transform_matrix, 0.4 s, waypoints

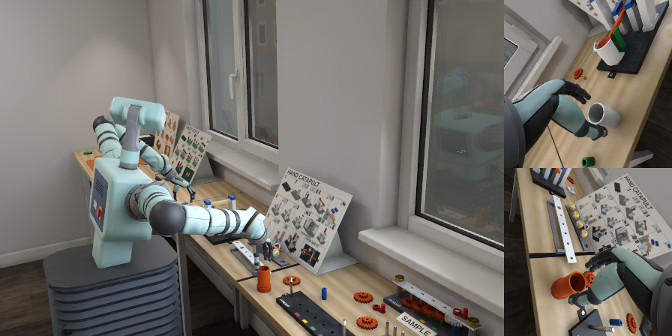R 385 -395 100, 0 0 -100, 81 59 0, 57, tips 13 4 105, 17 74 105, 4 74 105. L 383 358 83, 0 0 -100, -92 40 0, 57, tips 13 -4 104, 18 -74 105, 4 -74 105. Base. Camera -273 -1656 816, 43 86 -27, 89 -46 -3
right matrix: -0.589 0.808 -0.001 0.385 0.808 0.589 0.003 -0.395 0.003 0.001 -1.000 0.100; gripper: 0.057; thumb: 0.013 0.004 0.105; index: 0.017 0.074 0.105; middle: 0.004 0.074 0.105
left matrix: -0.402 -0.915 -0.003 0.383 -0.915 0.402 0.003 0.358 -0.001 0.004 -1.000 0.083; gripper: 0.057; thumb: 0.013 -0.004 0.104; index: 0.018 -0.074 0.105; middle: 0.004 -0.074 0.105
base: 0.000 0.000 0.000

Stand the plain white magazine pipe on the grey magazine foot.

left matrix: -0.402 -0.916 -0.003 0.384 -0.916 0.402 0.003 0.358 -0.001 0.004 -1.000 0.063
base: 0.000 -0.001 0.000
